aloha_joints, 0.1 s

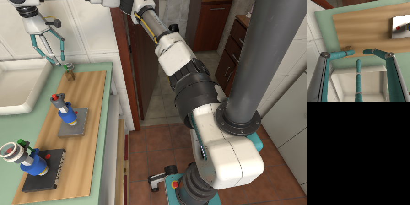R joints -32 119 56 91 109 -100 -27, 585 -486 1030, 0 -4 -100, 63 78 -3, 29, tips 0 -21 199, 18 10 200, -18 10 199. Torso joints 222. Base. Camera 236 169 1458, -7 -64 -77, -99 13 -1
[-0.564, 2.078, 0.979, 1.580, 1.903, -1.751, -0.467, 0.17, 0.000, -0.021, 0.199, 0.018, 0.010, 0.200, -0.018, 0.010, 0.199, 0.222, 0.000, 0.000, 0.000]

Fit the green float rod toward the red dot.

[-0.644, 2.057, 0.973, 1.472, 1.827, -1.715, -0.655, 0.17, 0.000, -0.021, 0.199, 0.018, 0.010, 0.199, -0.018, 0.010, 0.199, 0.222, 0.000, 0.000, 0.000]
